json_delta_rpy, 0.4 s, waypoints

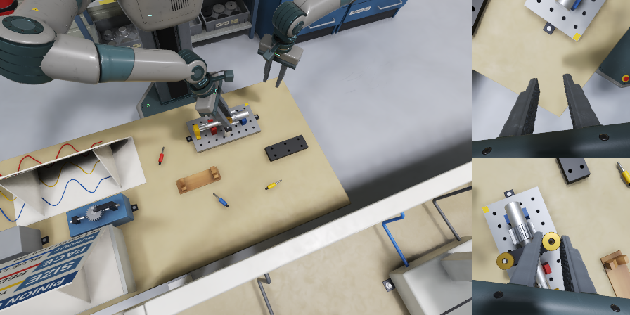R 536 51 129, 22 34 -92, 85 -52 1, 27. L 458 256 148, 0 0 -100, -77 -64 0, 36. Camera 960 -148 942, -32 20 -93, 40 92 6

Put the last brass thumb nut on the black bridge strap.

{"right": {"position": {"x": 0.3, "y": -0.3, "z": -12.0}, "rotation": {"roll": 0.0, "pitch": 0.1, "yaw": 0.1}, "grip": 0.13}, "left": {"position": {"x": -0.1, "y": 0.3, "z": -0.1}, "rotation": {"roll": 0.0, "pitch": -0.2, "yaw": -0.4}}}
